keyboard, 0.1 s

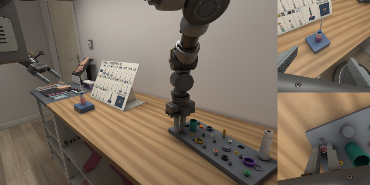R 155 357 577, 0 100 0, 94 0 33, 15. L -506 180 883, 74 68 -1, -2 0 -100, 110. Camera 390, -2 31 95, 100 5 0

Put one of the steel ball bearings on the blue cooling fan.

R> a1 r7 w1 x15
